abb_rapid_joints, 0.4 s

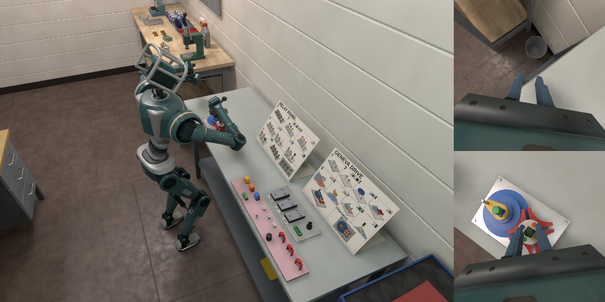R joints 58 22 -66 117 -134 95 49, 428 1 89, 38 23 -89, 52 -85 0, 26. L joints 66 71 -64 94 -116 77 49, 526 469 103, 37 19 -91, 45 -89 -1, 26. Torso joints 392. Base. Camera -525 -1359 1270, 44 60 -66, 80 -60 -1
T_ROB_R: MoveAbsJ [58.4,21.6,-66.0,117.4,-133.8,95.0,48.7], vmax, fine, tool0;
T_ROB_R: g_MoveTo 26.1;
T_ROB_L: MoveAbsJ [66.1,70.9,-64.4,93.7,-116.2,77.1,49.0], vmax, fine, tool0;
T_ROB_L: g_MoveTo 25.8;
Set_torso [391.9];
Set_base [0.0,0.0,0.0];

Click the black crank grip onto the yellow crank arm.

T_ROB_R: MoveAbsJ [61.5,23.4,-61.9,107.9,-132.8,94.5,48.3], vmax, fine, tool0;
T_ROB_R: g_MoveTo 40.4;
